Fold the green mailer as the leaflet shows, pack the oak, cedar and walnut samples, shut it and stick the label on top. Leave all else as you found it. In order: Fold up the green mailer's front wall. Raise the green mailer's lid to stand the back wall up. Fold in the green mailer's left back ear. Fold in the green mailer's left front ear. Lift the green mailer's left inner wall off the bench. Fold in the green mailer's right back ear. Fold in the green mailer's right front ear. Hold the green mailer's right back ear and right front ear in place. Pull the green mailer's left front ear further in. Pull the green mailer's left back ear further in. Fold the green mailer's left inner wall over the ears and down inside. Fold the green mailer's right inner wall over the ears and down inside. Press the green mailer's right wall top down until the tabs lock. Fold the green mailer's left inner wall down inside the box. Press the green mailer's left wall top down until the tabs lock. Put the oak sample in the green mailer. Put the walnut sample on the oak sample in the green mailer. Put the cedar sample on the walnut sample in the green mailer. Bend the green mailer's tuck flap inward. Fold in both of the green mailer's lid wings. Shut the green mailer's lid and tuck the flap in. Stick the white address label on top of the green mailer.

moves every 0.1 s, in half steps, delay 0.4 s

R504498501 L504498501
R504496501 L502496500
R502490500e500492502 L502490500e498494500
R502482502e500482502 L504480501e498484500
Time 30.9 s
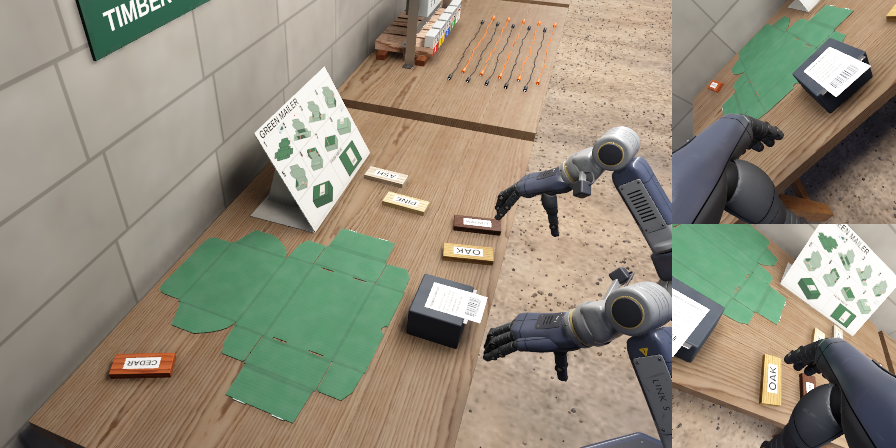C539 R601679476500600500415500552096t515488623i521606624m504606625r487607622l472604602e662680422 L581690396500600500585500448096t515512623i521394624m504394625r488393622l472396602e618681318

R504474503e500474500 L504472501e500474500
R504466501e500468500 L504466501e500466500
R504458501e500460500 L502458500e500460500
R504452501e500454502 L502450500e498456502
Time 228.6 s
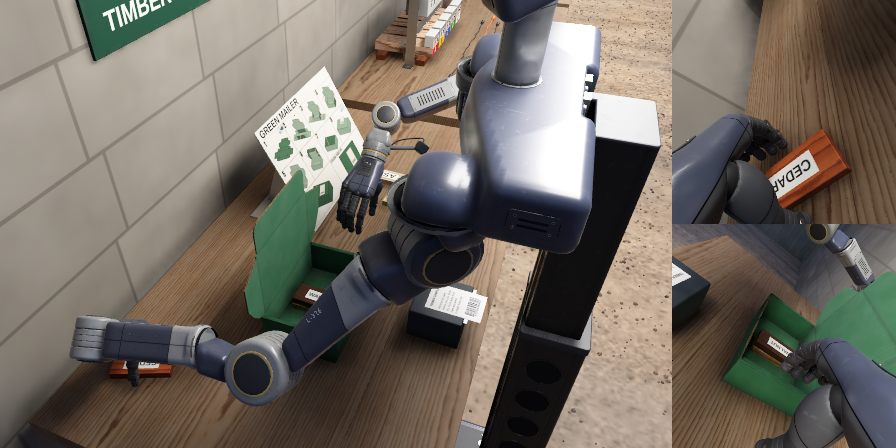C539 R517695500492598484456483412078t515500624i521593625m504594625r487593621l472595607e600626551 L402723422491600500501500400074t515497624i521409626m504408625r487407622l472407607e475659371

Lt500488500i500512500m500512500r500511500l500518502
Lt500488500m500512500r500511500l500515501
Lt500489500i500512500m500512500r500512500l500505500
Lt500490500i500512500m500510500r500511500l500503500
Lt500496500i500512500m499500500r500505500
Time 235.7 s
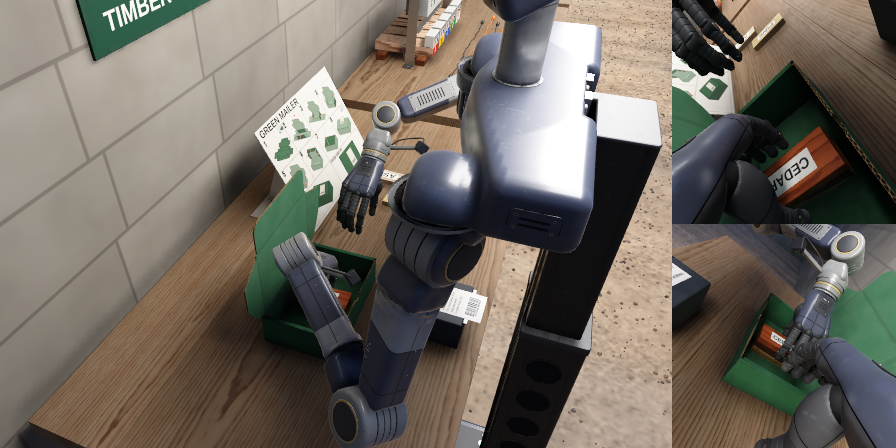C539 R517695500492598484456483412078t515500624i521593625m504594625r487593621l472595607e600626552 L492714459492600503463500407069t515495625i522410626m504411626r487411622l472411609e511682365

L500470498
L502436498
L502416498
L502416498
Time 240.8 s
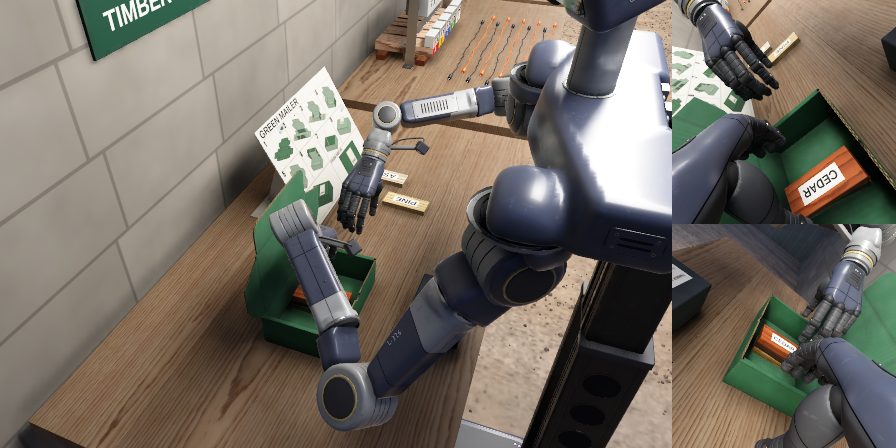C539 R517695499492598484456482412078t515500624i521593625m504594625r487593621l472595607e604640545 L492695459492600503463500407083t515502625i521404626m504404626r488404622l472403606e508670366

Re486564449
R503484494500504502500t500507500i500494500m500494500r500495500l500496502e486558449 L502498498506496499500t500506500i500493500m500494500r500493500l500496498
R508438489495518503500m500490500e502538462 L507496495525486494500t500510499i500490499m500489500r500492500l500493496
R512396486491530507500t500507500i500494500m500495500r500495500l500496501e517512482 L511492492544478491500r500493500
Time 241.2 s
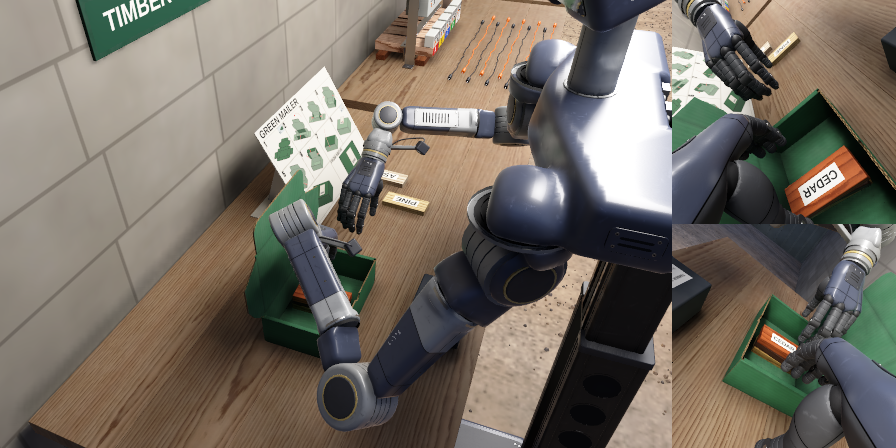C539 R517695499492598484456482412078t515500624i521593625m504594625r487593621l472595607e605656536 L492695459492600503463500407083t515502625i521404626m504404626r488404622l472403606e508670366

R515378484491534509500t500505500i500495500m500495500r500495500l500494501e520496499 L514490490552474490500i500497499r500495500
R511380481491534509500t500505500i500497500m500499500r500495500e513488510 L515490492550474490500
R501388482491534507500t500501500r500499500l500498500e501480522 L513492496546476491500
R489398482491534505500t500504500i500498500m500499500r500499500e487470532 L510494498544476491500
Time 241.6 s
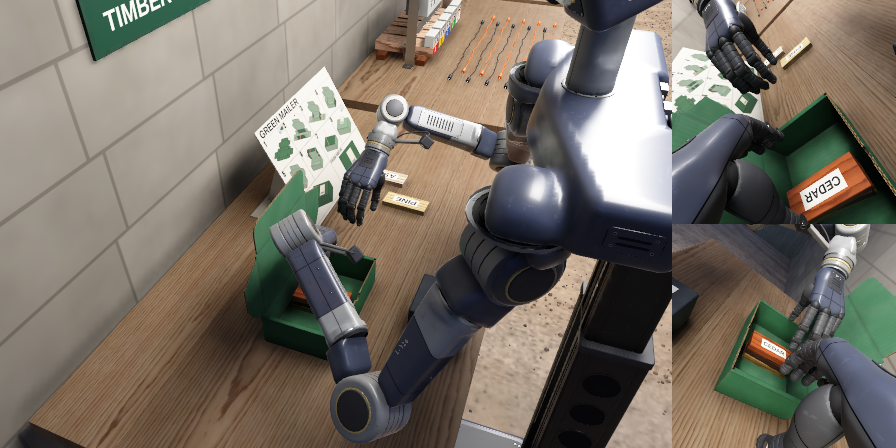C539 R517686498489598482449479417066t515506624i521588625m504587625r488589621l472591609e605668525 L493695459495599515470513406096t515510624i521396625m504396626r488397622l473399604e513673364

R461420478496532501500t500500501i500499500r500499500e460456548 L510494498544476491500
R434440472501530496500 L512494498544478491500e634492618
R412454468503528492500t500499500 L508504501538480492500e588480584
R392468465503528490500 L499520508528486492500e548484546
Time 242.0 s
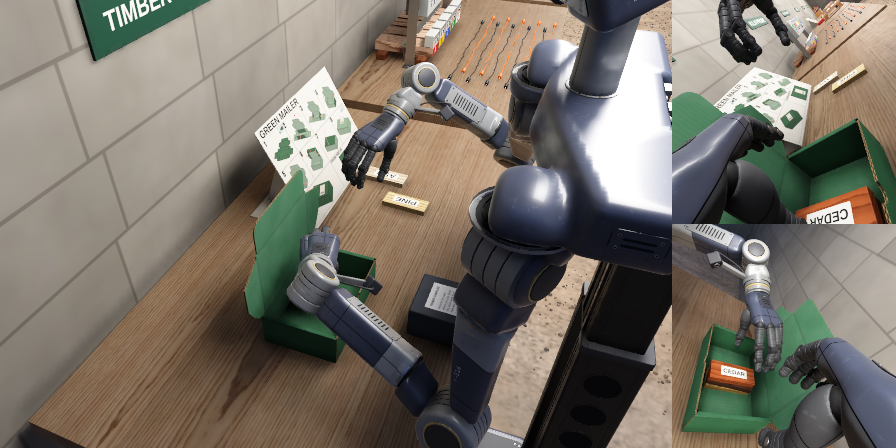C539 R519664495479596480433472432059t515510624i521584625m504585625r488585621l472586609e607666527 L495692459495589546487545412096t515512623i521395624m504393626r487393622l473398604e544686364

R380478461506528489500 L486530512519490495500e510496516
R378482463506528489500 L479534517e482506487
R380482463508526489500 L481534515e471510475
R382484464508526487500 L489528508
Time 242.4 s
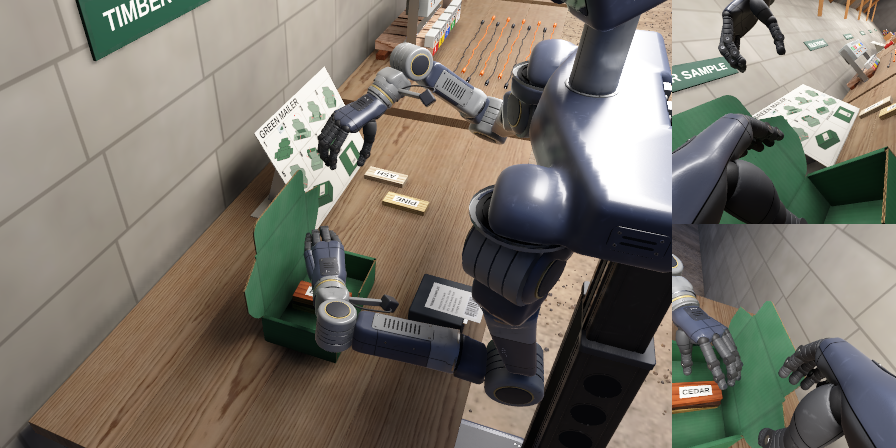C539 R503649490479597486417474451058t515510625i521583625m504584625r488584621l472587609e593653539 L497692460490568572507573432096t515512623i521395624m504393626r487393622l473398604e572686387

R393494457505522491500 L495524503
R413512448505514495500 L498520500
R442520455 L500522500
R473512478502502500500 Lt499508498
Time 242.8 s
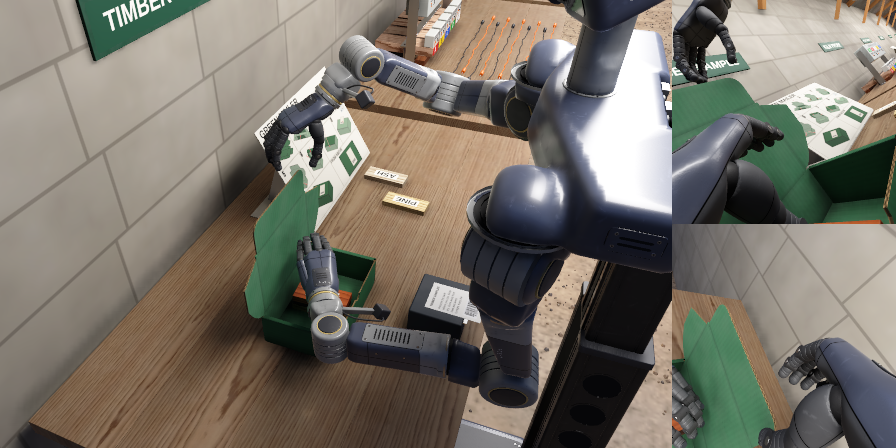C539 R477645483486599494406485468058t515510624i521583625m504584625r488584621l472587609e565637540 L493699464489564576510576436096t515512623i521395624m504393626r487393622l473398604e571686386

R492506497 Lt499513496
L503512505t499517495
Lt499519494
Lt499521493
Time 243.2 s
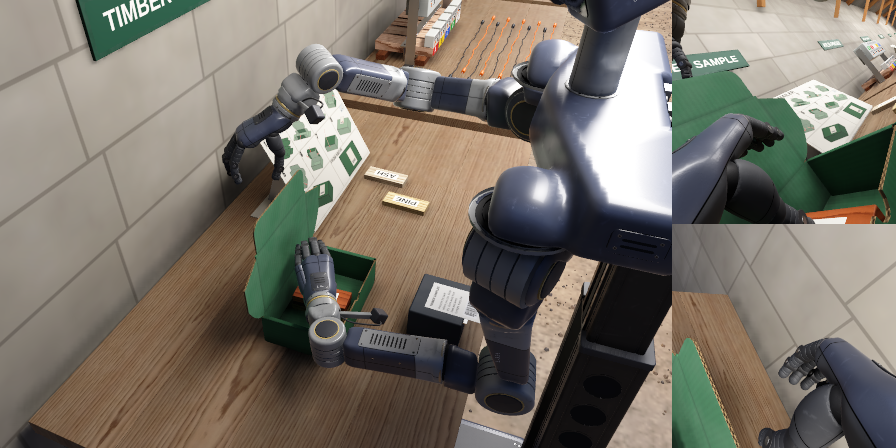C539 R461647473490600498403490476058t515510624i521583625m504584625r488584621l472587609e546629530 L492701464489565576510576436092t516501626i521395624m504393626r487393622l473398604e569687384

Lt499523492
R498500500 Lt500524491
Lt500526491
Lt500527490
Lt500528489
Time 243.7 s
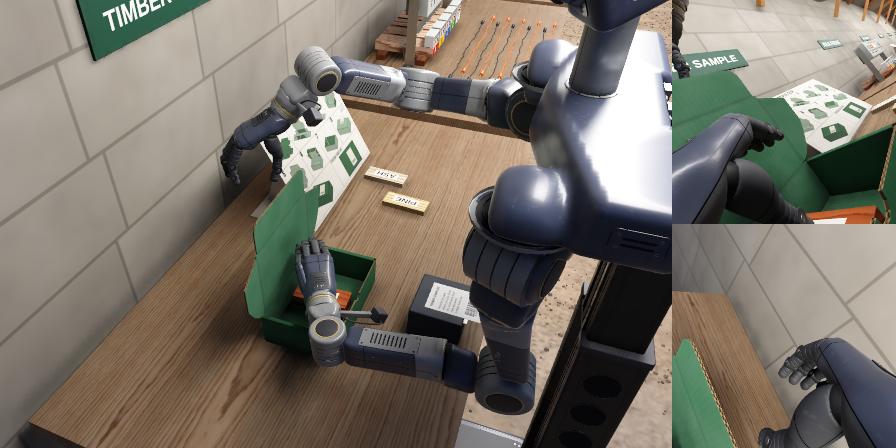C539 R461647474490599498403490477058t515510624i521583625m504584625r488584621l472587609e545629530 L492701464489565575510576436093t515502626i521395624m504393626r487393622l473398604e568687384

Lt500529488
Lt501530487
Lt501531486
R500508498
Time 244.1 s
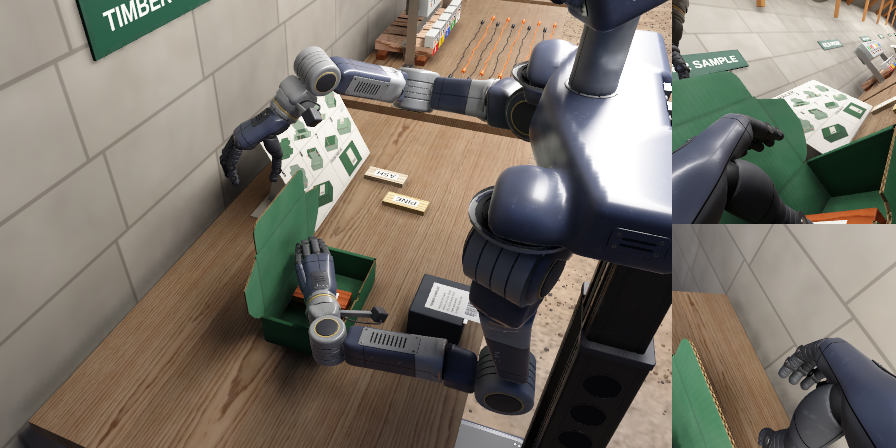C539 R461647474490599498403490477058t515510624i521583625m504584625r488584621l472587609e545629530 L492701464489565575510576436094t515503625i521395624m504393626r487393622l473398604e568687384

R500528498 Lt502532485
R505540497 Lt502532484
R518530491500500502500e515518506 Lt503533484
R531514484e517510511 Lt503534483
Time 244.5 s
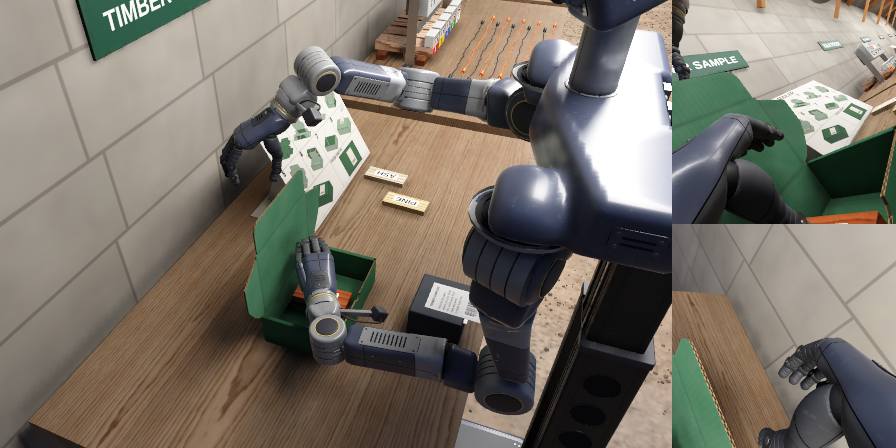C539 R461647474490599498403490477058t515510624i521583625m504584625r488584621l472587609e545629530 L492700465489564576510577436096t514506625i521395624m504393626r487393622l473398603e568687384

R537502483e517508511 Lt503535482
R539496482500500502500e515508508 Lt502535482
R539494482e515504510 Lt503535482
R541498482499500504500
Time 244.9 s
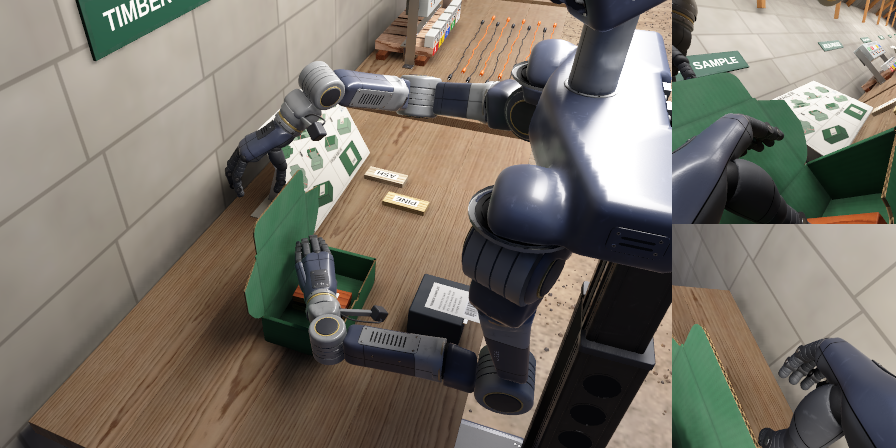C539 R463654473489599498403489477058t515510624i521583625m504584625r488584621l472587609e547634530 L492700465489564576510577436096t514506625i521395624m504393626r487393622l473398603e568687384

R541502482498500512500 Lt504534483
R543506482495500517500t500499500
R543514484495500519500 Ll497497499
R539522486495500519500t501497500
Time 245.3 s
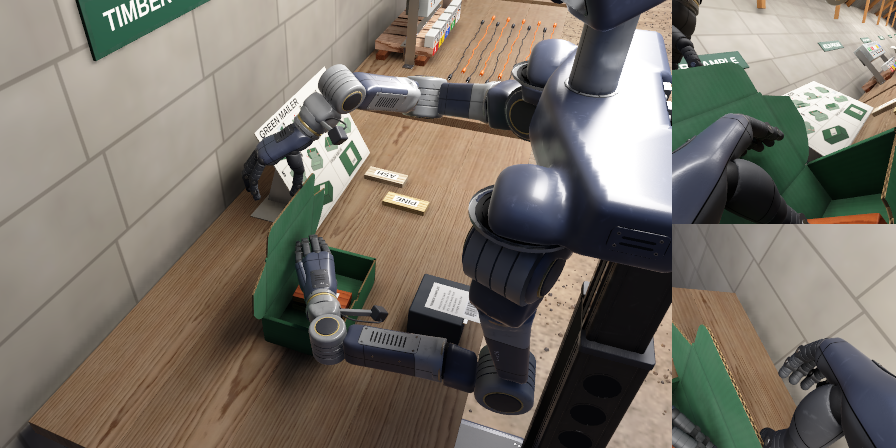C539 R471654470488599497404487477058t515510624i521583625m504584625r488584621l472587609e551635532 L492700465489564576509577437096t514507625i521395624m504393626r487393622l473397603e568687384

R532530489495500517500 Ll494495498
R522528491496500514500t502494500
R509518493t503492501 Lt505531483l492494497
Rt504490501 Lt505531483l491492496
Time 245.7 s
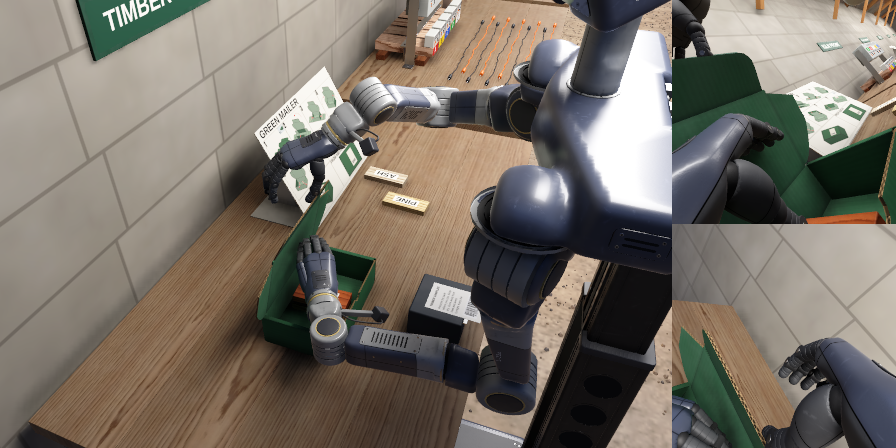C539 R479654467476597495406475477055t514513624i521583625m504584625r488584621l472587609e558642535 L492700464489564576509577436096t514509624i521395624m504393626r488393622l476399604e569687384

Rt505489501 Lt504531483l490493497
Rt505488500 Lt503530483l490492496
Rt506487500 Lt502530484l489490494
R505510497t506486500 Lt503529484l488490494
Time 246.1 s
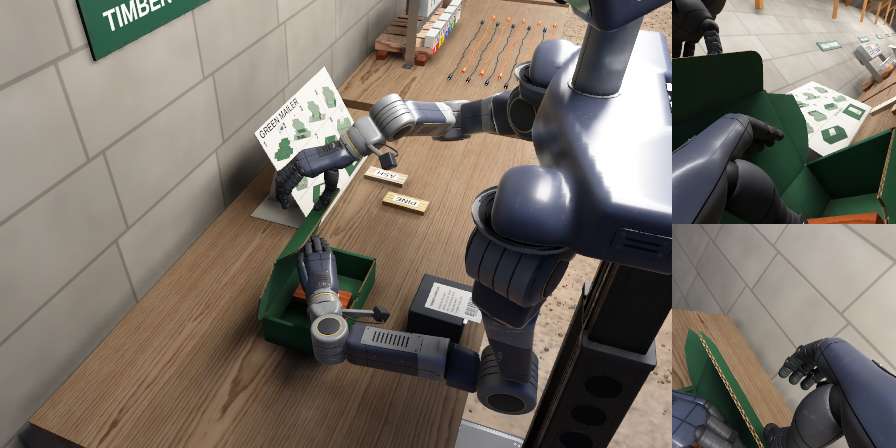C539 R484658465466594492409465478052t512516624i521583625m504584625r488584621l472587609e567651534 L493700464489565575509576436096t515511623i521395624m504393626r488393622l477400604e569686384

R515514492t507486500e510506502 Lt503528485l488489493
R522514487t507485500 Lt503528485l487487492
R524514488t507484500 Ll487487491
R518514491 Lt503527486
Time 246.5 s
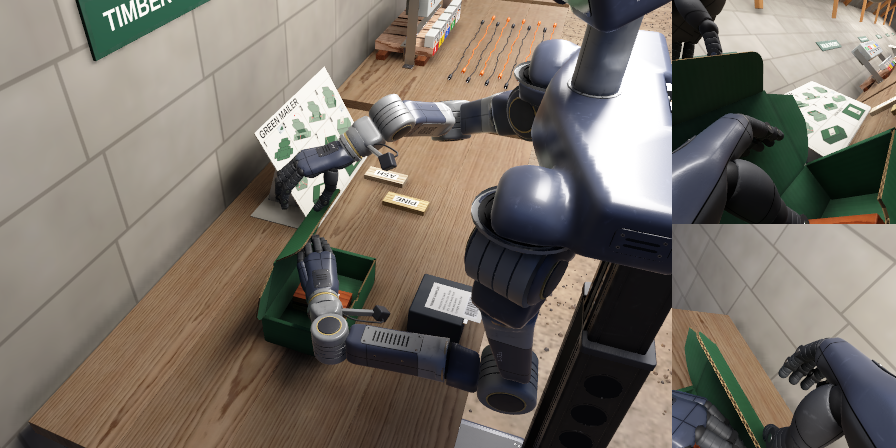C539 R484658465466594493409465478053t513515624i521583625m504584625r488584621l472587609e567651534 L493700464489565575509576435096t516513623i521395624m504393626r488393622l476400605e569686384

Rt502493499 Lt502526486l492493494
Rt497506500 Lt500525487l504503502
Rt495510500 Lt500524487l502502502
Lt499523488l506505503
